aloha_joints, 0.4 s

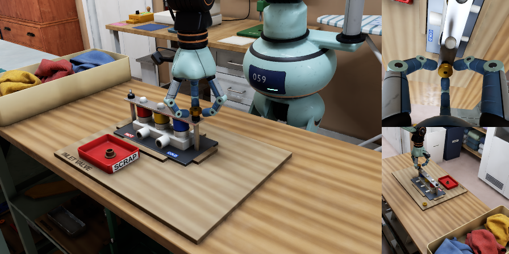R joints -13 42 75 -2 55 -149, 573 140 113, 0 0 -100, -96 28 0, 33, tips 0 -25 132, 21 12 132, -21 12 132. Torso joints 270. Base. Camera 1068 603 436, -64 -62 -46, -68 73 -4
[-0.233, 0.727, 1.306, -0.037, 0.968, -2.602, 0.23, 0.000, -0.025, 0.132, 0.021, 0.012, 0.132, -0.021, 0.012, 0.132, 0.270, 0.000, 0.000, 0.000]

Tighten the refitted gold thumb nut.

[-0.233, 0.727, 1.305, -0.036, 0.969, -2.903, 0.15, 0.000, -0.021, 0.132, 0.015, 0.009, 0.132, -0.015, 0.009, 0.132, 0.270, 0.000, 0.000, 0.000]
